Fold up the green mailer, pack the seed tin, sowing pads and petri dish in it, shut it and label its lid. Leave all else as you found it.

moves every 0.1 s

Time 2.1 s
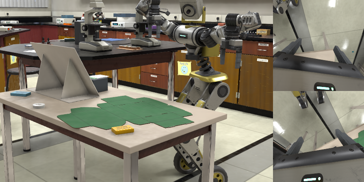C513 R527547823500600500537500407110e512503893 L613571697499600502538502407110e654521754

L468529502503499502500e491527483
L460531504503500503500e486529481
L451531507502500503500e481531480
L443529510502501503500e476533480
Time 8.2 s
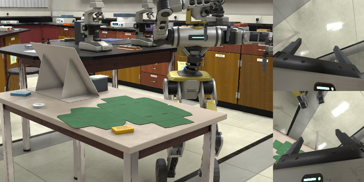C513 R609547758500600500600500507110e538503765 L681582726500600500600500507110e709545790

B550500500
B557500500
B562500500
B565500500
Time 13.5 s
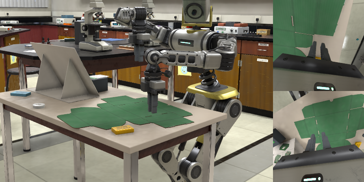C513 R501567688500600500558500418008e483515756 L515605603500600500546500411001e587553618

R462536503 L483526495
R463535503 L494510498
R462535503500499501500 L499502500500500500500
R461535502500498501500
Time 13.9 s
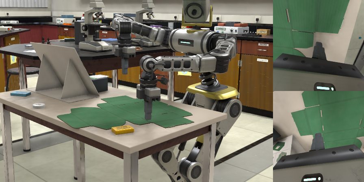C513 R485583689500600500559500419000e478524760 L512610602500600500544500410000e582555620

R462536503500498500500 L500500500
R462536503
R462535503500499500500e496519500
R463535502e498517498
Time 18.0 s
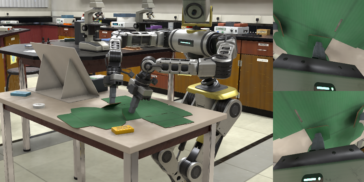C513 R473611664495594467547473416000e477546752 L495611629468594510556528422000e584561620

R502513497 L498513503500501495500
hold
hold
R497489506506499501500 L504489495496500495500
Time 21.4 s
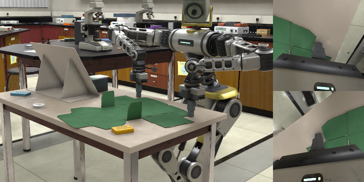C513 R504617720500600500544500410000e471538780 L559617633500600500562500421000e629552619

R503501494501500499500 L497500506500500499500
R502498495503500494500 L498498505504500494500
R501496498505500489500 L499496502508500490500
R501494498507500485500 L498494502511500487500
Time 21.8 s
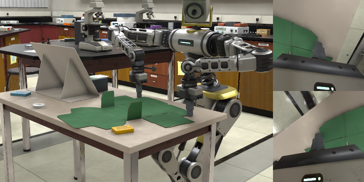C513 R505616719508600505544501410000e471539778 L558616635508600505562499421000e624554618

R502492498507499483500 L498492502512500486500
R503490497507499482500 L498490504512501486500
R503489496506497484500 L497489505511503487500e474500497
R503488494504491490500 L496488505507509491500
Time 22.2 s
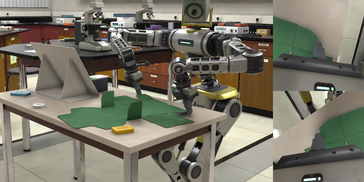C513 R505612718530594517546501411000e471542777 L558612635528594520560499420000e614555616

R503487492500486494500 L494487506505514497500
R505484490493490494500e501495497 L493485509508510504500
R507484488487496492500 L492484511513504509500
R509485485484500491500 L491485515516501510500
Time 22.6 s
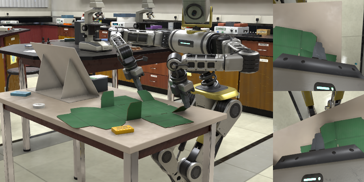C513 R506607716535592517557493418000e471541776 L556607637531592524549507413000e611554616

R511488483483500490500 L490488517517500510500
R513493480483500490500 L488492520517500511500
R514495478484501492500 L487495522514499511500
R514500477489502498500 L486500524506498509500e500501501
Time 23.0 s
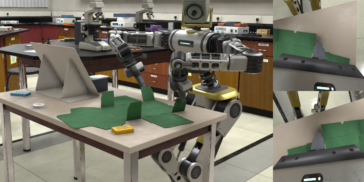C513 R512602707549587493554463424000e471546781 L550602646514587547545537419000e614555616

R514505477496502504500 L486505523498498505500e493500500
R514510479500502508500 L487510521493498503500e490500499
R512513481502503509500 L488513519492497503500
R510515484502503509500 L490515517491497503500
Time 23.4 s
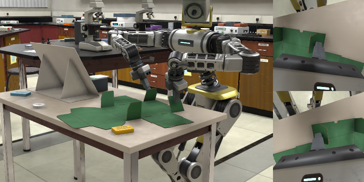C513 R518606698541591489555466423000e472544771 L545606655507591541546534418000e611556616

R508518486502502509500 L492519514491498502500
R506521490501502509500 L494521510492498502500
R504520493500502508500 L496520507493498503500
R502512497 L498512504
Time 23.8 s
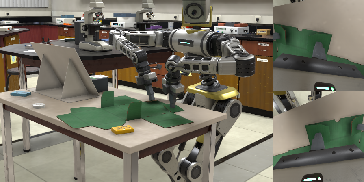C513 R521614693528595490556475421000e474544761 L542614660503595530547525415000e607558616

R501504499500500501500 L499504501499500501500
hold
hold
R496488506504500505500 L504487493494500498500
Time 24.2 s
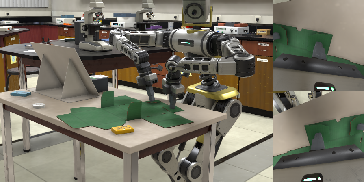C513 R521614693526596490556476421000e474544761 L542614660502596528547524415000e607558616

R491473515509501510500e504469496 L509472485487499497500
R487468523510501512500e504465501 L514467477484499497500
R485472526509501512540e504468506 L516471474484499498540
R486470522505501510540 L512470477489500501540
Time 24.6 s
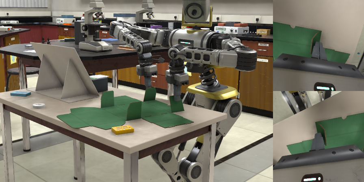C513 R515603702510599502557496418000e475531761 L547602651506600507549503413015e608552616

R492468515500500508540 L505469484495502504530
R499478503498493504540 L494480493500508505500
R505492493498486501540 L484494500502514505500
R507500489499483500517 L479500502503517505500
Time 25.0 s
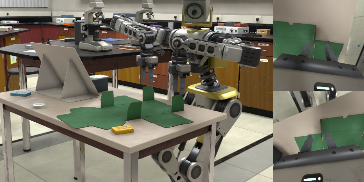C513 R514594704502600501565499424042e476525764 L545594648499600504539504408045e611549615

R508501488498482500500 L479500502503518505500
R508500488498482500500 L480500502504518505500
R508500488498482500500 L480502502503518505500
R508500488498482501500 L481503501502518505500
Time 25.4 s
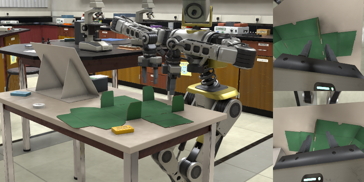C513 R517594700502600499581498442050e477526759 L537594648495599509516510402045e606550615

R508500489498482501500 L481504501502518505500
R509502489498482500500 L481505500502517505500e492501500
R509503488498482500500e505502487 L481506499502517505500
R510505487499482501500 L482507498501518505500
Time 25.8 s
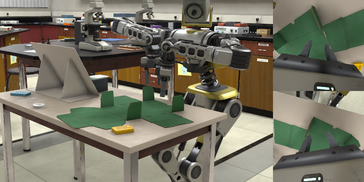C513 R522595694502600497595497469050e479528754 L528596648490598515485513402045e601551616

R511507487499482502500 L483509498500518505500
R512510487500482502500 L483511497500518505500
R513511486500483502500 L483511497500518505500
R514513485500483502500 L483511496499518506500
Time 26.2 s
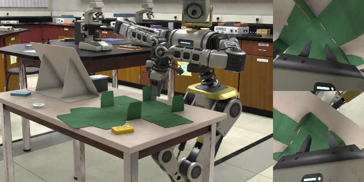C513 R526598689501600497600499492050e483530745 L522600647488598518462512408045e596554616

R515514486500482502500 L483512496499518505500
R515515486500482503500 L483512497500518505500
R515514485500483503500 L483511497500518505500
R515514485501483503500 L484511496499518505500
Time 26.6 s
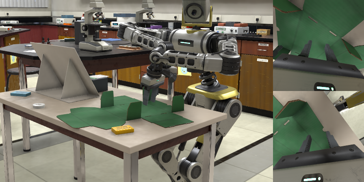C513 R534605682497600497597503522050e488534736 L513605645486597521435507424045e592557618

R514515485501482503500e516506480 L484511496499518505500
R513515486500483502500e514507483 L484511497499517505500
R512513488500486502500e513506486 L486511497500515505500
R507510493500491501500 L491509498500510503500
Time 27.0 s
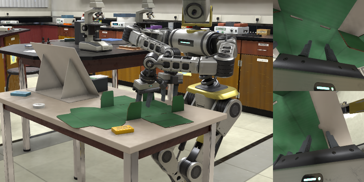C513 R539610676495600497590506543050e495537728 L507609644485596524419502441045e587560619

R503507496 L496507499
R500504499500499500500 L498504500
R500504499 L500504500500501500500
hold
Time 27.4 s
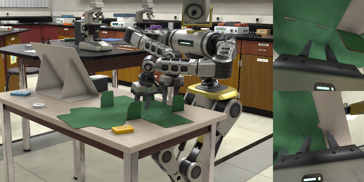C513 R540613675494600497587507548050e496539727 L505612643485596525415500447045e585561620

L500501500
hold
hold
R498503500 L498506500500499500500
R496506500500499500500 L496513500
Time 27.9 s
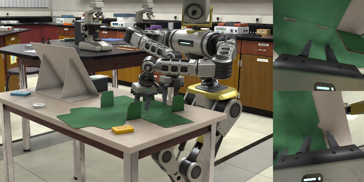C513 R540614675494600497587507548050e496539727 L505613643485596525415500447045e585562620

R494508499 L497515500
R494507498 L499513500
R492505496 L500514500
R490502494499500499500
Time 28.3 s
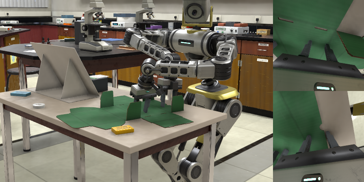C513 R538616674494600497587507549051e495541728 L504615643484595525416500446044e585563621

R490500494493499496500
R492499495487498493500
R493498495483497493500 L502514501500500499500
R494497494483495495500
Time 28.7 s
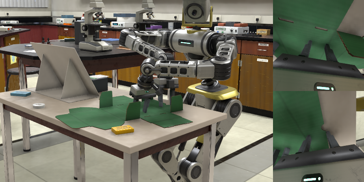C513 R536616673504598482586506551052e488542735 L504615643483595525416499446044e584563621

R496494494485492501500
R497492495486492507500e495488508
R496488495487495508500
R494485495489498505500
